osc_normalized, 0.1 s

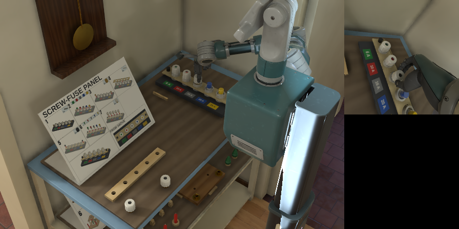R 532 -376 103, 0 0 -100, 64 -77 0, 27, tips 16 26 124, 24 68 126, 6 67 125, -10 43 56, -22 42 51. Base. Camera -354 931 1309, 46 -58 -67, -79 -62 0

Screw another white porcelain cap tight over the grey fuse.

[0.000, 0.001, -0.002, 0.002, -0.004, -0.325, 0.75, 0.000, 0.000, 0.000, 0.000, 0.000, 0.000, 0.000, 0.000, 0.000, 0.000, 0.000, 0.000, 0.000, 0.000, 0.000, 0.000, 0.000, 0.000]
